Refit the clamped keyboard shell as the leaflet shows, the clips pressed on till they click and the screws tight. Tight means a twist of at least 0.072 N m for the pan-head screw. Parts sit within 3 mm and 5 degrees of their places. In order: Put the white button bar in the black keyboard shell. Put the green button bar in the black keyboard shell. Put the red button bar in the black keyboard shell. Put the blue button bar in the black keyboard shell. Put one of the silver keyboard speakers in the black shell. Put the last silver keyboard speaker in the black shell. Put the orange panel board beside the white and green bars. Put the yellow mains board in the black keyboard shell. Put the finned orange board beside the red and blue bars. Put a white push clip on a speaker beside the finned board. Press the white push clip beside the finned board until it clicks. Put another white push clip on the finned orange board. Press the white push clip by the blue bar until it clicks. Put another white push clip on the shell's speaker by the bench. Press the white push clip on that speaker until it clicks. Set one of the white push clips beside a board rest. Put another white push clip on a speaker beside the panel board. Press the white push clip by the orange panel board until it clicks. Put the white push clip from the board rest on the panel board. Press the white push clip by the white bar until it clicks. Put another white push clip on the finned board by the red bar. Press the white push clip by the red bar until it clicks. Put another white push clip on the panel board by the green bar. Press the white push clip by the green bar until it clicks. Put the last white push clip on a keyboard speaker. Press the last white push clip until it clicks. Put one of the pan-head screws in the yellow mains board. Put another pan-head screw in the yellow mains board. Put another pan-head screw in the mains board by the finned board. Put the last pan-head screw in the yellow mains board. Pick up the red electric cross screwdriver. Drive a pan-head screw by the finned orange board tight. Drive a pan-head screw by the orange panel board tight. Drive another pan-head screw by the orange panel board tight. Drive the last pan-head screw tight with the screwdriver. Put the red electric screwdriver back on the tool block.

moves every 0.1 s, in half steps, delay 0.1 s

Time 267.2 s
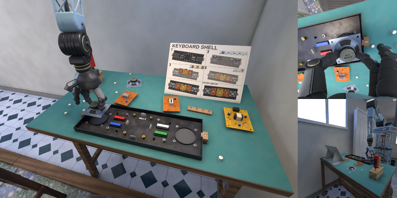C537 R428610386500600500415500552043t500466675i530595676m500533678r470595676e428428414

R500528497
hold
hold
hold
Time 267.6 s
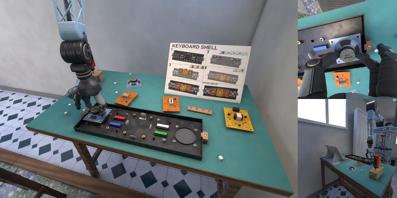C537 R428613385500600500415500552043t500466675i530595676m500533678r470595676e428432415

hold
hold
R499498502
hold
hold
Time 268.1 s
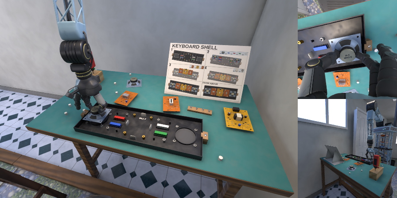C537 R428613386500600500414500552043t500466675i530595676m500533678r470595676e427432415

hold
R501506498504500501500
R501514496506500502500
R501520496505500504500
